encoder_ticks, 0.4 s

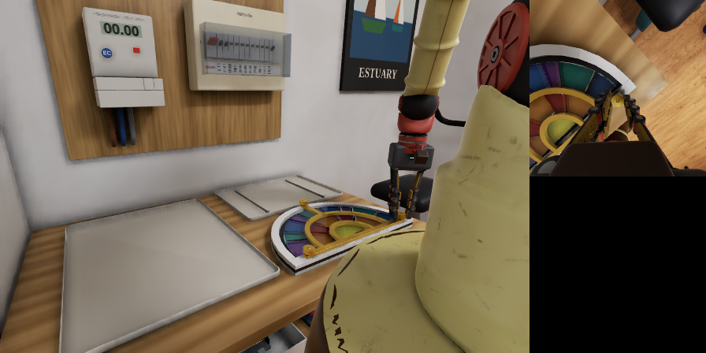R joints 71 20 40 89 -1 31 -8, 209 -514 56, -1 0 -100, -89 -46 1, 23. Torso joints 292. Base. Camera 92 251 361, 57 -76 -30, -80 -60 0
2851,2278,2504,3057,2040,2399,1962,23,292,0,0,2048

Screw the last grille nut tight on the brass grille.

2850,2276,2506,3057,2038,2398,2547,17,292,0,0,2048
